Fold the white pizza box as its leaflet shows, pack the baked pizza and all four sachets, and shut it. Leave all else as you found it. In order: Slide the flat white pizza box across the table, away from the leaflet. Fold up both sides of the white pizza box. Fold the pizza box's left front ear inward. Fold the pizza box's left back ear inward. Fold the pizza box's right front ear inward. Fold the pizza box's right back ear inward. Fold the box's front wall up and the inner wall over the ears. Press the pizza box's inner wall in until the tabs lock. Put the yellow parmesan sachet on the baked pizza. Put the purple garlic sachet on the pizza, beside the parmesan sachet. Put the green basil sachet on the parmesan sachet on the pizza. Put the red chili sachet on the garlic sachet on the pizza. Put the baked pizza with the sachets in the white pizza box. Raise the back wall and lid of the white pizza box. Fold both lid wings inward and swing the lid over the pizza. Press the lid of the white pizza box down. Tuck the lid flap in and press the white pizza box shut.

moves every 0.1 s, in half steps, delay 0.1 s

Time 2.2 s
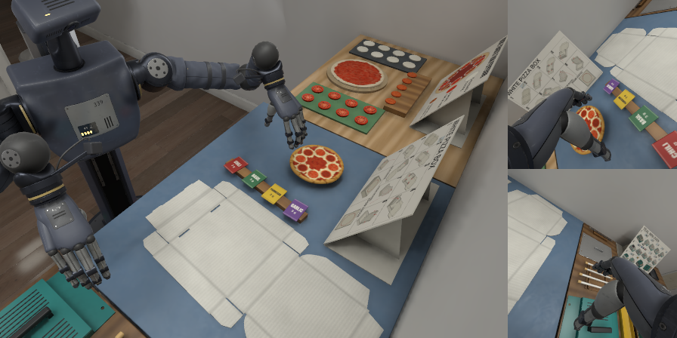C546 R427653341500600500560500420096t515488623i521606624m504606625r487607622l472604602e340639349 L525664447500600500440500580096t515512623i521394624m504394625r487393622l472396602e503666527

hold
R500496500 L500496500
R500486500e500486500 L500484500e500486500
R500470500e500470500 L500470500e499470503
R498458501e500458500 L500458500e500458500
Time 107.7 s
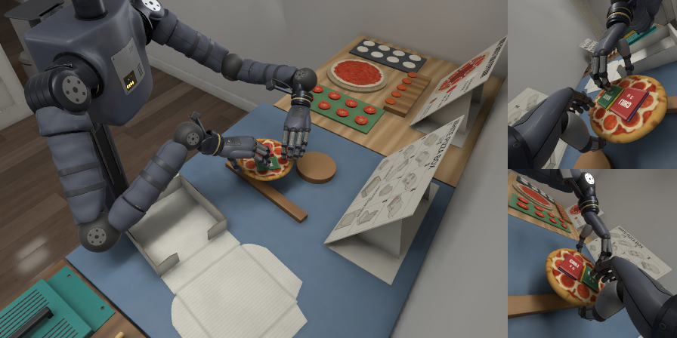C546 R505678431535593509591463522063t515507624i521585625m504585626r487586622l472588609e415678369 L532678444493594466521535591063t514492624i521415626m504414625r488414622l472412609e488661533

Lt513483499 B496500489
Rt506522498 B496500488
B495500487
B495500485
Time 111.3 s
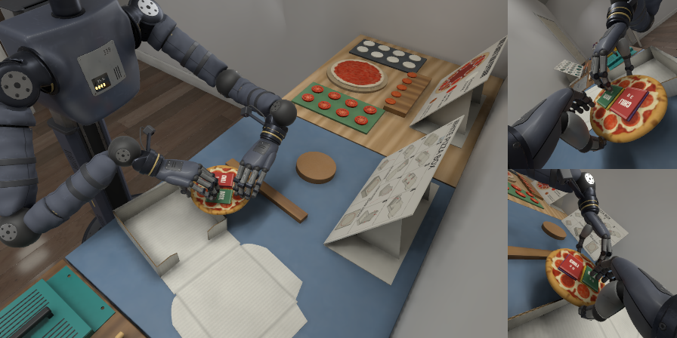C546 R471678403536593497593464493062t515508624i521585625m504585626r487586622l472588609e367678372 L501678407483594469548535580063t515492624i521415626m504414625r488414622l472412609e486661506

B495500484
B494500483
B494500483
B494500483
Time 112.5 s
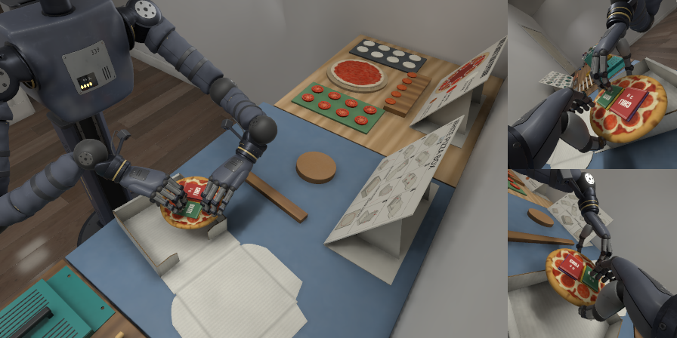C546 R452678394536593492591464479062t515508624i521585625m504585626r487586622l472588609e344678379 L482678394478594472560535572063t515492624i521415626m504414625r488414622l472412609e482661493

B497500489
B497500490
B497500492
Rt506522498 B498500493
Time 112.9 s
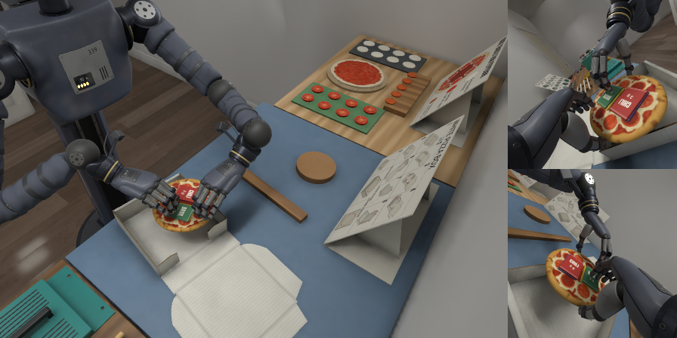C546 R448678392535593491590464476062t515508624i521585625m504585626r487586622l472588609e339678381 L478678391477594473562535570063t515492624i521415626m504414625r488414622l472412609e481661490

B498500495
B499500496
hold
B498500493
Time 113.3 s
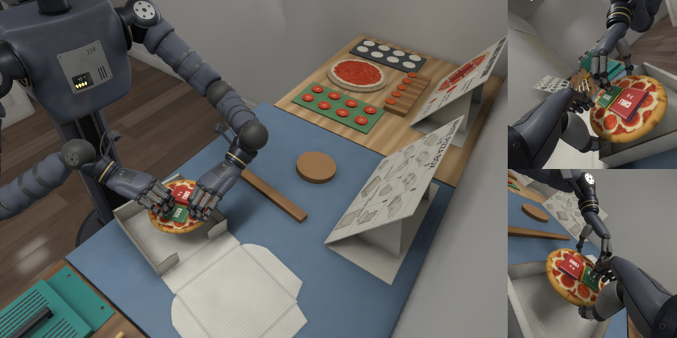C546 R445678391535593490590463475062t515508624i521585625m504585626r487586622l472588609e337678382 L475678390477594473563535569063t515492624i521415626m504414625r488414622l472412609e481661489

B494500481
B491500472
R500494500 L481496498 B492500476
R503494501 L484496499
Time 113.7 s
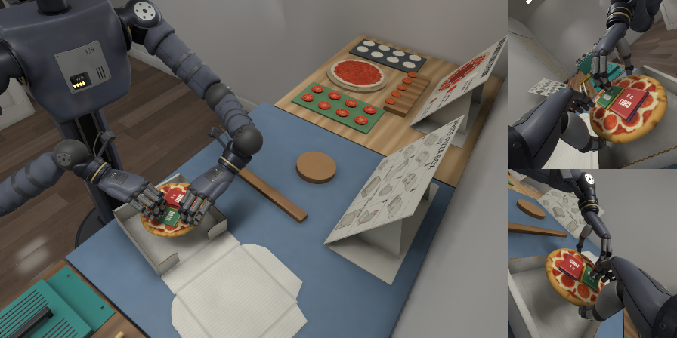C546 R439679389534593488588464470062t515508624i521585625m504585626r487586622l472588609e330678385 L469678386475594475566535566063t515492624i521415626m504414625r488414622l472412609e479661485

hold
hold
hold
L485498500
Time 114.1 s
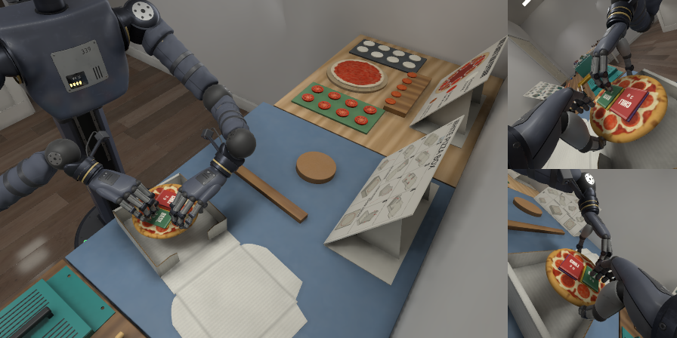C546 R436678389534593488588464468062t515508624i521585625m504585626r487586622l472588609e327678386 L466678385475594475568535565063t515492624i521415626m504414625r488414622l472412609e478660483

Rt507521498
hold
Lt511483499
hold
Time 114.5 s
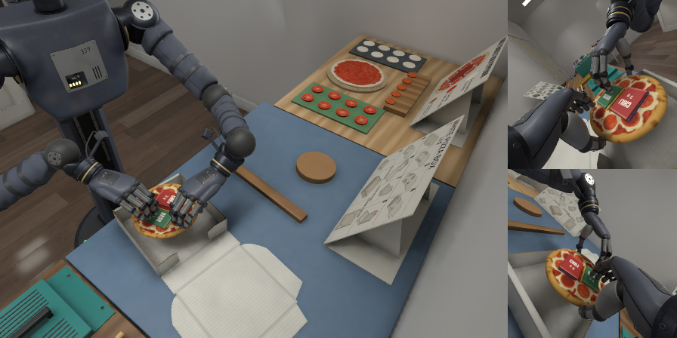C546 R436678389534593488588463469062t515508624i521585625m504585626r487586622l472588609e327678386 L466678385475594475568535565063t515492624i521415626m504414625r488414622l472412609e478661483

hold
hold
hold
hold
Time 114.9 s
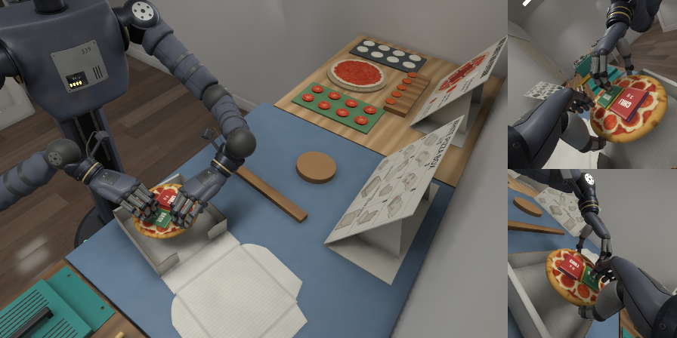C546 R436678389534593488588463468062t515508624i521585625m504585626r487586622l472588609e327678386 L466678385475594475568535565063t515492624i521415626m504414625r488414622l472412609e478661483

R511520506 L494522505501498502500
R516544510 L497546512501496502500
R512554508 L495558509
R509554505498498496500 L493556503
